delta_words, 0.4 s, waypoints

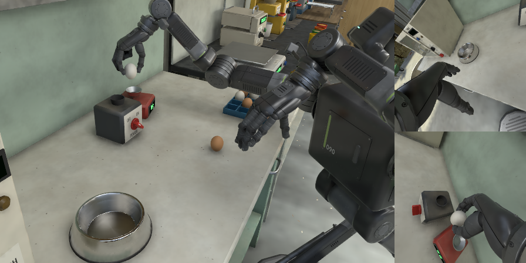R -196 404 1061, 0 100 0, -93 0 -38, 36, tips 15 20 124, 24 71 126, 6 71 125, -10 41 58, -22 41 52. L 177 373 623, 0 100 0, 94 0 34, 96, tips 15 12 123, 21 -106 124, 4 -106 125, -13 -107 122, -28 -104 102. Camera 613, 4 51 86, 100 -8 0

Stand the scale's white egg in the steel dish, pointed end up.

R right 7 near 107 ccw 1 close 15t502508499i499495499m500497499r499501499l501500501 L right 0 tipaway 0
